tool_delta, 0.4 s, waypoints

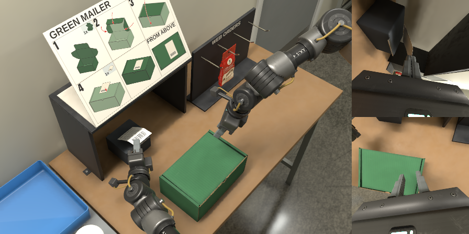R 141 997 785, -32 94 12, 34 0 94, 30. L -131 1052 770, -11 11 99, -10 -99 10, 0. Base. Camera 1190, 0 76 64, 100 0 0

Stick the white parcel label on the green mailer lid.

R500500500 L435541451500500500501 B500500500
